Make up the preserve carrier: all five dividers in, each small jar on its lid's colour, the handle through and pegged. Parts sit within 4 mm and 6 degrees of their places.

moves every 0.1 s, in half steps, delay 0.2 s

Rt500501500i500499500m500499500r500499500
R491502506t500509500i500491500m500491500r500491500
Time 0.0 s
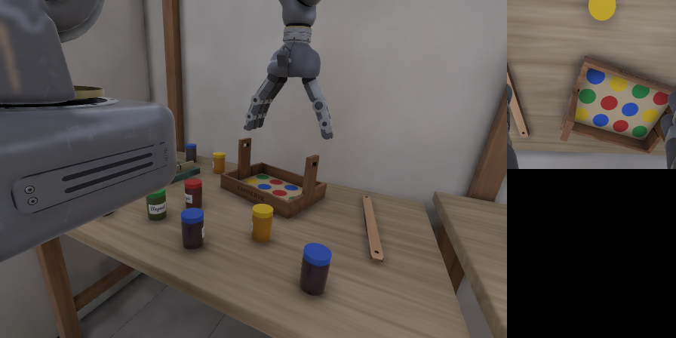C520 R521525399500600500411500545152t500408676i530590678m500590678r470590678e469394341

R477504513t500512500i500488500m500488500r500488500
R455506528t500511499i500489499m500489499r500489499
R435508541502502501500t500508499i500490499m500490499r500490499
R419512550t500507500i500489500m500489500r500489500
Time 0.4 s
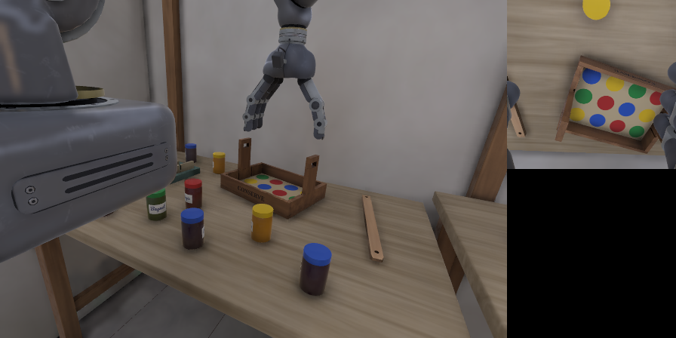C520 R517525401500600500411500545139t500417677i530580679m500580679r470580679e469394342

R413514552501502503500t500507500i500488500m500488500r500488500
R411514554501502503500t500507500i500488500m500488500r500488500
R413512555502502501500t500507500i500488500m500488500r500488500
R411514554502502501500t500508499i500488500m500488500r500488500
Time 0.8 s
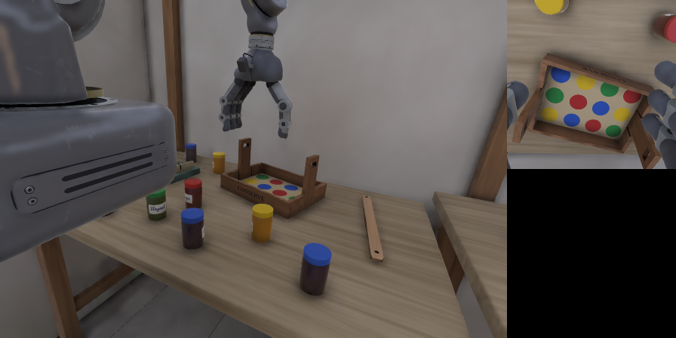C520 R501528411499600500411499546121t500424676i530569678m500569678r470569678e464395346

R411514554501502503500t500508499i500488500m500488500r500488500
R411514554501502503500t500509499i500488500m500488500r500488500
R411514554502502504500t500510500i500488500m500488500r500488500
R411512554503502502500t500511500i500488500m500488500r500488500e466516533
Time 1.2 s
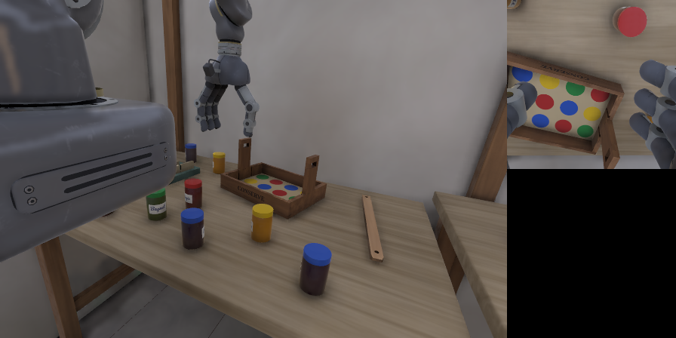C520 R479531425498600501412498548095t500434676i530552678m500552678r470552678e459397352

R413512552502502501500t500512500i500488500m500488500r500488500
R411514554502502501500t500511500i500488500m500488500r500488500
R413514555503502502500t500512500i500488500m500488500r500488500
R414514553502502504500t500512500i500488500m500488500r500488500
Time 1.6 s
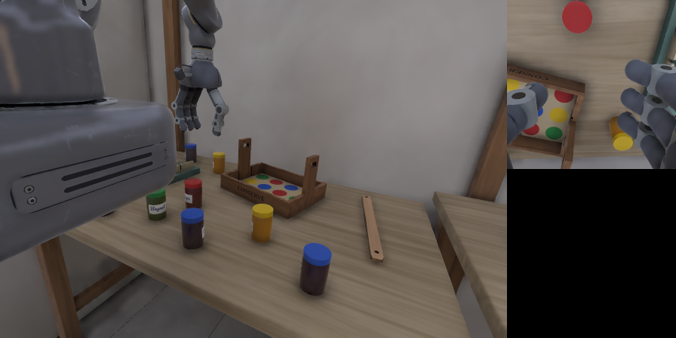C520 R462534435497600501413497549073t500444676i530540678m500540678r470540678e452401360

R413514552t500512500i500488500m500488500r500488500
R411514554502502501500t500512500i500488500m500488500r500488500
R411514554t500512500i500495500m500495500r500495500
R411514554503502502500t500512500i500495500m500495500r500495500
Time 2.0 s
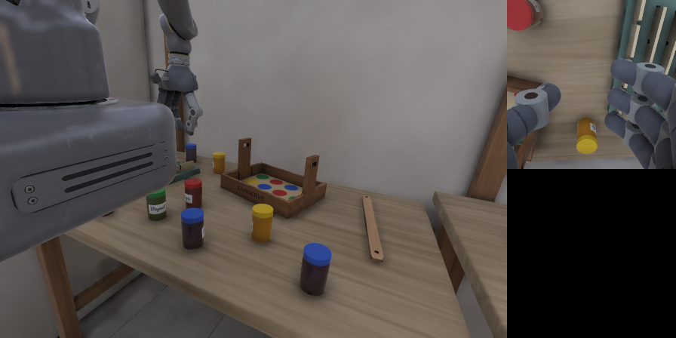C520 R440538449496600502414495551043t500458676i530524678m500524678r470524678e445407368

R411514554502502504500t500512500e456540533
R413516552502502504500t500512500
R413518552503502502500t500502499i500498499m500498499r500498499
R415520552502502501500t500509497i500494498m500494498r500494498
